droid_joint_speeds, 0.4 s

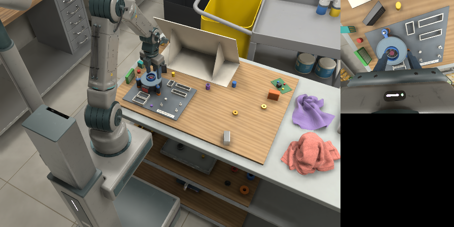R joints -14 23 -9 123 5 34 12, 471 43 118, 1 -1 -100, -18 -98 1, 56. Torso joints 524. Base. Camera -474 -606 1180, 55 33 -77, 48 -88 -3

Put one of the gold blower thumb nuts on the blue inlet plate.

[0.55, 0.06, -0.02, -0.05, 0.04, -0.01, -0.59, 0.49, 0.000, 0.000, 0.000, 0.000]
